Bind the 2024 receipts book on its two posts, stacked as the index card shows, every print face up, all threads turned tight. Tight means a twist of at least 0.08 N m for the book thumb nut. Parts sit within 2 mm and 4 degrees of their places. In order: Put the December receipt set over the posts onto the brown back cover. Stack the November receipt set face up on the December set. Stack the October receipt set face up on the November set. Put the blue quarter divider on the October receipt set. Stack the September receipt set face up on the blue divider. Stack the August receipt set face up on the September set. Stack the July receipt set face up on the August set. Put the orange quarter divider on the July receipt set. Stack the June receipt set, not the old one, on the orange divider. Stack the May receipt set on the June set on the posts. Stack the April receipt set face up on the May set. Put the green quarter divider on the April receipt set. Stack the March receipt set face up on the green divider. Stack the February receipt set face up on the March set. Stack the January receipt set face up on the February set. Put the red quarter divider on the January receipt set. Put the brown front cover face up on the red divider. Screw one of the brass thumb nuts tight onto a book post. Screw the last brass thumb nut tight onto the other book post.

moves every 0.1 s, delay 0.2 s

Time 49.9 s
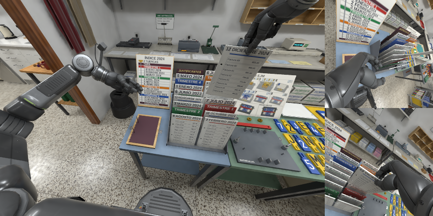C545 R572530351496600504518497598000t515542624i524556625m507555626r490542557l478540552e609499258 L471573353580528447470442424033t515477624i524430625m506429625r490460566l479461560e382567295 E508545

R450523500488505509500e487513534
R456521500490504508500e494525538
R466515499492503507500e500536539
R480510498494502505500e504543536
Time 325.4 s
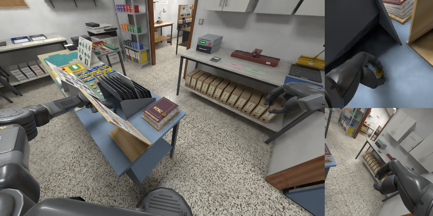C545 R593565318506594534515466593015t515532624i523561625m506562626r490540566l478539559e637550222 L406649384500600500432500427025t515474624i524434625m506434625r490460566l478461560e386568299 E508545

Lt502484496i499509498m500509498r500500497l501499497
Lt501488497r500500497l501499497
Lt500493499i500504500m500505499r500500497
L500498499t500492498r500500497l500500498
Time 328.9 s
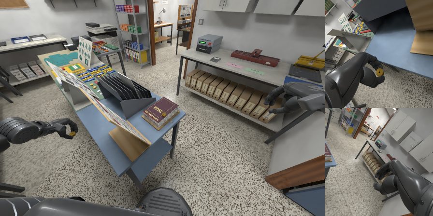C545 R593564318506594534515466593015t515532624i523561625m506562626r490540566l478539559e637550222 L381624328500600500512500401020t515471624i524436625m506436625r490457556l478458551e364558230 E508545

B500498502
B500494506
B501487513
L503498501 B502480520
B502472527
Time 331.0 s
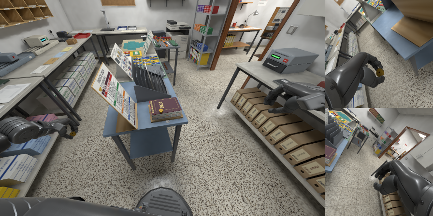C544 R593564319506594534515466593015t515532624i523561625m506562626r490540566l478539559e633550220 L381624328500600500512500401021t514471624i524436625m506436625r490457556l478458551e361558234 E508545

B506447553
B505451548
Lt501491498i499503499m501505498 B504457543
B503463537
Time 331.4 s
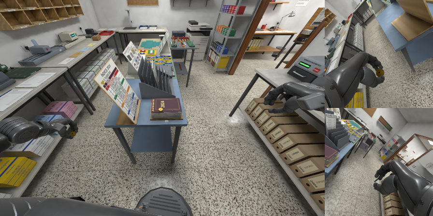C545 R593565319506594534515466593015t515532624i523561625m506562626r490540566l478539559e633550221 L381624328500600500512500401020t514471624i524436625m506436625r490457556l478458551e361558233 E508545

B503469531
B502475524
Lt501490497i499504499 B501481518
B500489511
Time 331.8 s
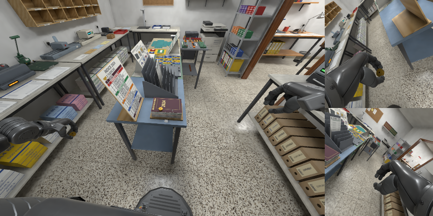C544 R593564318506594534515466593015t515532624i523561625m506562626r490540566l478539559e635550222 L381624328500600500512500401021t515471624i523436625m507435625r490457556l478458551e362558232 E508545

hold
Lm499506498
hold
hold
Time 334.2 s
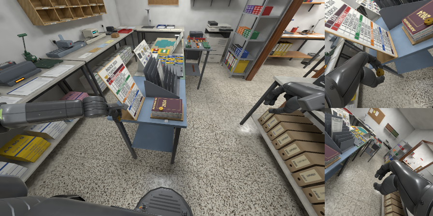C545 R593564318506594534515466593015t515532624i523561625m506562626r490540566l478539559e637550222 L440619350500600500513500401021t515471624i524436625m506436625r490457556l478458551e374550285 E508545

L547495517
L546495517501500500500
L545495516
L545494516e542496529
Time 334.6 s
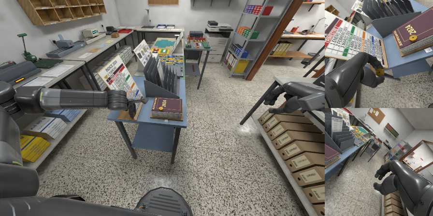C545 R593564318506594534515466593015t515532624i523561625m506562626r490540566l478539559e637550222 L459617357500600499513499401021t515471624i524436625m506436625r490457556l478458551e388547303 E508545

L544494516e540496525
L543495516e541497522
L542495516
L542495516
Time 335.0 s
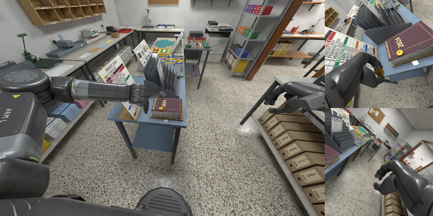C545 R593564318506594534515466593015t515532624i523561625m506562626r490540566l478539559e636550222 L477615364499600500513500401021t515471624i524436625m506436625r490457556l478458551e405546315 E508545

L542494516
L542495516
L542495515t501489497i499505498e545501510
L541495515e544499507
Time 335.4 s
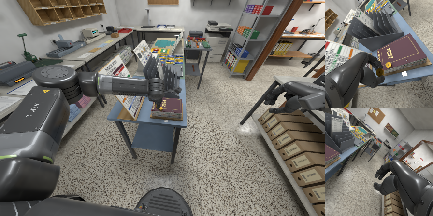C545 R593564318506594533515466593015t515532624i523561625m506562626r490540566l478539559e636550222 L495613370499600500513500401021t515471624i524436625m506436625r490457556l478458551e421546322 E508545

L540495514501499499500t501487497m500507497
L532499511t502486496i499506498m500508497
L523503508t502485496
L512506505
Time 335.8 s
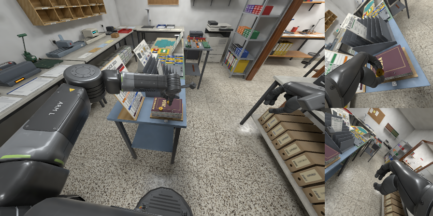C545 R593564318506594533515466593015t515532624i523561625m506562626r490540566l478539559e636550222 L510612376500600500513500401020t515471624i524436625m506436625r490457556l478458551e439547325 E508545

L504507502t500490498i499504499m500506498
L499507500
L498507499
L499507499
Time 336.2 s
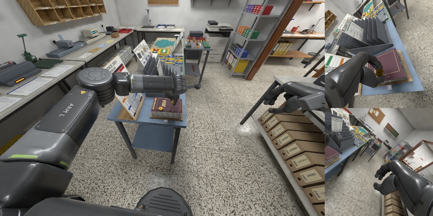C545 R592564318506594533515466593015t515532624i523561625m506562626r490540566l478539559e636550222 L517615379500600500514500401021t516471624i523436625m507436625r490457556l478458551e446550326 E508545

L499507499
hold
hold
hold
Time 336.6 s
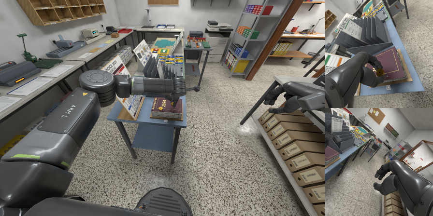C545 R592564318506594534515466593015t515532624i523561625m506562626r490540566l478539559e636550222 L517618378500600500514500401021t515471624i523436625m507436625r490457556l478458551e447552326 E508545

hold
hold
hold
L499499499
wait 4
L497498498
L497498497
hold
hold
hold
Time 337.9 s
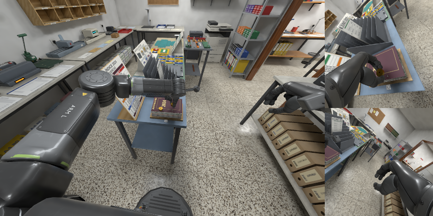C545 R592564318506594533515466593015t515532624i523561625m506562626r490540566l478539559e636550222 L516618378500600500514500401021t515471624i523436625m507436625r490457556l478458551e446552326 E508545

L499506499
L499513498e503506500
L498516497e503506500
L498513497
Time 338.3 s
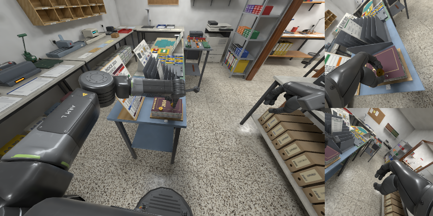C545 R592564318506594534515466593015t515532624i523561625m506562626r490540566l478539559e636550222 L516620378500600500514500401021t515471624i523436625m507436625r490457556l478458551e446552326 E508545

L499511498
L499509498
L499505499
L499504499
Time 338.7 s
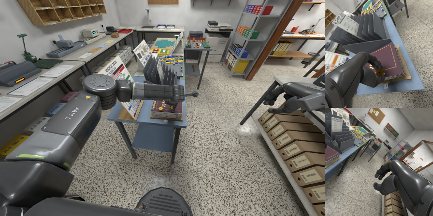C545 R592565318506594533515466593015t515532624i523561625m506562626r490540566l478539559e636550222 L516626377500600500514500401021t515471624i523436625m507436625r490457556l478458551e447555326 E508545

L499504499
L499504499
L499504500
L499504499500504500500
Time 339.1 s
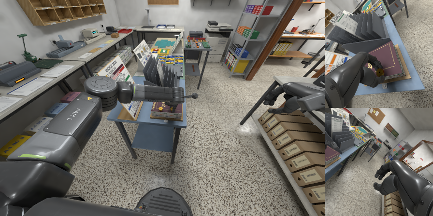C545 R592565318506594533515466593015t515532624i523561625m506562626r490540566l478539559e636550222 L516628377500600500514500401021t515471624i523436625m507436625r490457556l478458551e447557326 E508545

L499502499500523500500
L498501499500543500500t500487496e468494500
L498501498500550500500t501486496m499507497
L498501498500547500500t501484495i499506499m499508497e477491499
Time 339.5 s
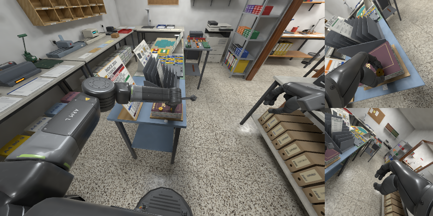C545 R592565318506594534515466593015t515532624i523561625m506562626r490540566l478539559e636550222 L516630377500600500502500400020t515471624i523436625m507436625r490457556l478458551e445558326 E508545

L499501499499542500500t500485496
L499500499499538499500t500486496
L499501499500535499500
L499501499500532499500
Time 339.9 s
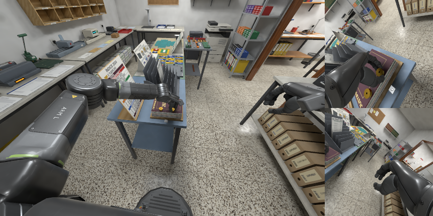C545 R593565318506594534515466593015t515532624i523561625m506562626r490540566l478539559e636550222 L516630377499600500436499423020t515470624i523435625m506436625r490457556l478458551e435554325 E508545

L499500499500523499500
L499500499500512499500
hold
hold
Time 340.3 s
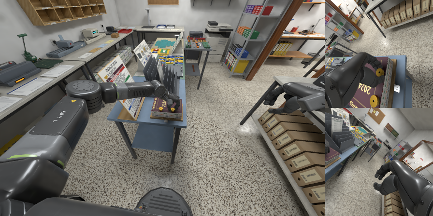C545 R593565318506594534515466593015t515532624i523561625m506562626r490540566l478539559e636550222 L516630377500600500412500452020t515471624i523435625m506436625r490457556l478458551e432560325 E508545

hold
L499501499t500490497i500504499m500505498
L498502501t500498500i500501500m500501500
L495502506499499500500t500501500i500499500m500499500
L491502511t500501500i500498500m500498500
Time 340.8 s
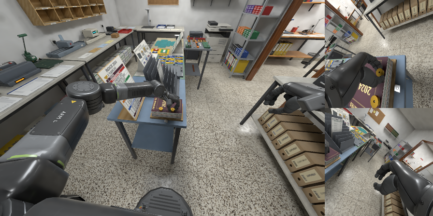C545 R593565318506594534515466593015t515532624i523561625m506562626r490540566l478539559e636550222 L516630377500600500412500453020t515471624i523435625m506436625r490457556l478458551e432561325 E508545

L488500512500498500500t500502500i500498500m500497500
L487499506501497500500t500503500i499498500m500497500
L492498492t500505500i499497500m500496500r500501502l500501501e491492500
L502498477500498500500i500496499m500496500r500503503l500500503e492486500
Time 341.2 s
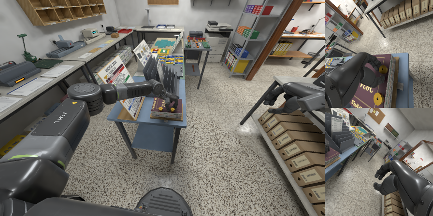C545 R592565318506594533515466593015t515532624i523561625m506562626r490540566l478539559e636550222 L513630381500600499413500451025t515473624i524432626m506434625r490457556l478458551e432562324 E508545

L513499472500498500500i501498499r500502506l500501504
L520499473499498500500i501505499r500501504
L520499484499498500500i501505500m501503500r500500503l501502505
L514499500500498500500i500502500m501504500r500500502l501502503
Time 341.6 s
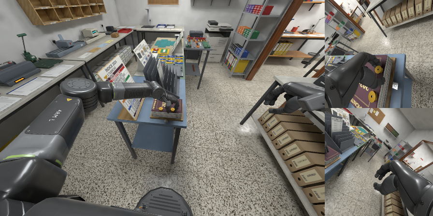C545 R593565318506594533515466593015t515532624i523561625m506562626r490540566l478539559e636550221 L515630374500600500415500448036t515477624i523426625m505425626r490460561l478459555e429558324 E508545

L504499516500498500500r500500502l501501503
L494500525500498500500r500500502
L484499527500498500500r500500502
L478499522501498500500m500499500r500500502l500500501
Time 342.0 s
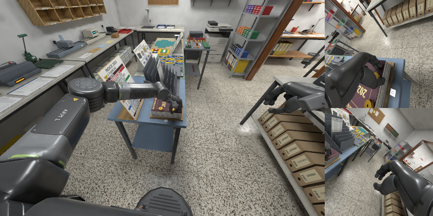C545 R592564318506594534515466593015t515532624i523561625m506562626r490540566l478539559e636550222 L519630376500600499416499446033t515477624i524429625m506430626r490460563l479461558e434558325 E508545

L479499510501497499500t497495499
L484499495t499498500e487493500
L494498482500498500500
L505498474500498500500
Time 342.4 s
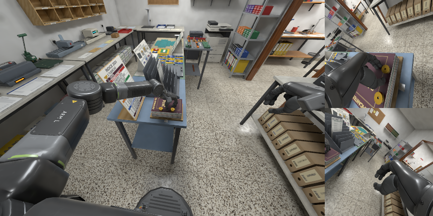C545 R592565318506594533515466593015t515532624i523561625m506562626r490540566l478539559e636550222 L513630382500600500418500443033t515477624i524429625m506429626r490460566l479461560e433561325 E508545

L516499473500497500500
L522500476i500506500
L520500487499498500500i500505500m500504499
L514499502500498500500i500501500m500504499
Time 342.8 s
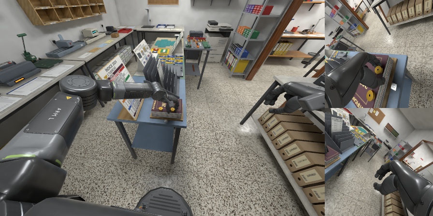C545 R593564318506594533515466593015t515532624i523561625m506562626r490540566l478539559e636550221 L516630374500600500420500440036t515477624i524428625m506425626r490460566l479461560e430555324 E508545

L503499516500498500500
L492499524500498500500
L481499525500497500500
L475499520
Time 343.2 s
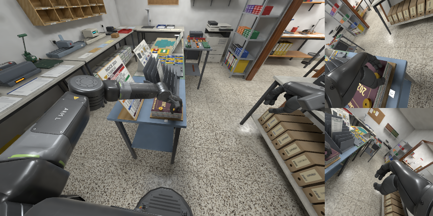C545 R592564318506594534515466593015t515532624i523561625m506562626r490540566l478539559e636550222 L520630376500600500422500438032t515477625i524430625m506430625r490460566l479461560e435556326 E508545

L476499509501498500500t496495499e486496498
L484499495500498500500
L496498482500497500500m500499500
L508499474t500501500
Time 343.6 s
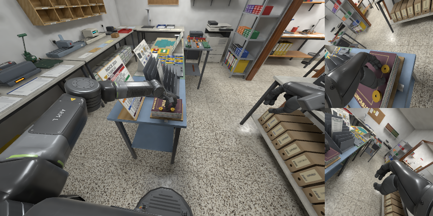C545 R592565318506594533515466593015t515532624i523561625m506562626r490540566l478539559e636550222 L512630382500600500424500435032t515477624i524430625m506430625r490460566l479461560e433558325 E508545

L518499474500498500500t501501500
L524500478500498500500
L521500489500498500500i500505499m500504499
L514499503500498500500i500501500m500505499
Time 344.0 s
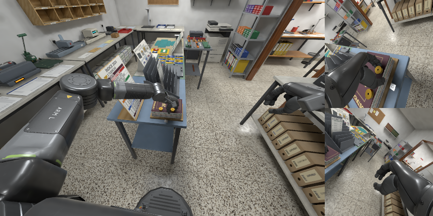C545 R593565318506594533515466593015t515532624i523561625m506562626r490540566l478539559e636550221 L516630374500600500426500433036t515477624i524428626m506425626r490460566l479461560e431554324 E508545

L500499517500498500500m500501500
L489500523500498500500i500499500
L479499523500498499500e495502500
L475498518500497500500
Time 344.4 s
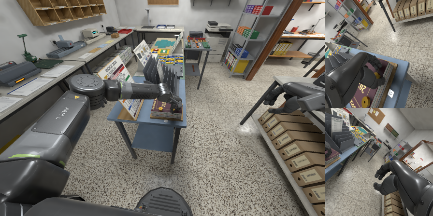C545 R592565318506594534515466593015t515532624i523561625m506562626r490540566l478539559e636550222 L519630377499600500428499431033t515477624i524430625m506430625r490460566l479461560e436555326 E508545

L476498507t497496500
L485499493500498500500
L498499482500498500500
L510499476500498500500
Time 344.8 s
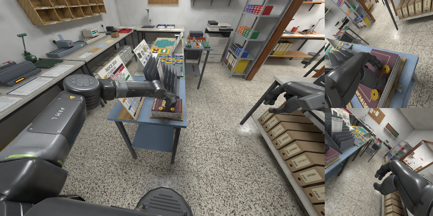C545 R592564318506594533515466593015t515532624i523561625m506562626r490540566l478539559e636550222 L511630381500600499430499428033t515478624i524429625m506429625r490460566l479461560e433555325 E508545

L520499476500498500500
L525499480500498500500i500505500
L522499491500498500500i500505500e519498502
L513499504500498500500i500501500m501504499
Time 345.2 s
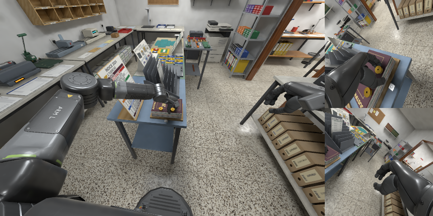C545 R593564318506594533515466593015t515532624i523561625m506562626r490540566l478539559e636550221 L516630374500600500433500426036t515477625i524427625m506425626r490460566l479461560e432553325 E508545

L500499517500498499500m500501500
L487500523500498500500
L476499521500497500500
L472498515
